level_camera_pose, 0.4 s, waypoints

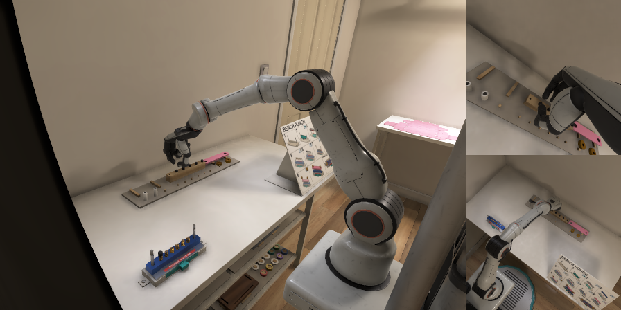R -200 527 1039, 0 100 0, -77 0 64, 7, tips 25 46 155, 25 87 157, 9 62 105, -14 57 94, -30 55 85. Base. Camera 1406, 3 41 91, 100 -7 0
R450632510500600500423500564007t500500500i500500500m500500500r500500500l500500500 B500500500

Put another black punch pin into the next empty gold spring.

R449632515500600500423500564008i500499500r500500499
